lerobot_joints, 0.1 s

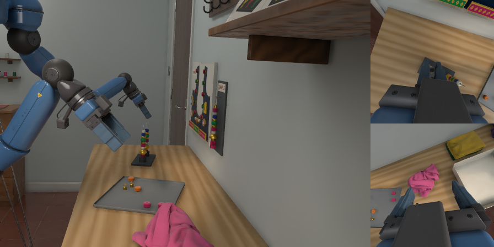R joints 3 10 138 2 -103 -1, 536 -230 315, 70 0 -71, 0 -100 0, 94. L joints 61 41 72 24 -87 -40, 476 757 235, 55 16 -82, 29 -96 0, 16. Torso joints 711. Camera 720 -1113 515, -2 99 -16, 100 3 5
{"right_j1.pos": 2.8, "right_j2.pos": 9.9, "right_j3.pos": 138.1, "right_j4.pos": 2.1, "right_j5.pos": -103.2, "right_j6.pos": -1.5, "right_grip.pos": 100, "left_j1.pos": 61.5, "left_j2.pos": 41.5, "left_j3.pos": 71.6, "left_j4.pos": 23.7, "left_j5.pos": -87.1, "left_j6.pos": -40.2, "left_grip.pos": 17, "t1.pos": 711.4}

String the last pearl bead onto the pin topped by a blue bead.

{"right_j1.pos": 2.8, "right_j2.pos": 10.0, "right_j3.pos": 138.1, "right_j4.pos": 2.1, "right_j5.pos": -103.2, "right_j6.pos": -1.5, "right_grip.pos": 100, "left_j1.pos": 61.4, "left_j2.pos": 41.2, "left_j3.pos": 71.1, "left_j4.pos": 23.7, "left_j5.pos": -86.4, "left_j6.pos": -40.3, "left_grip.pos": 0, "t1.pos": 711.4}
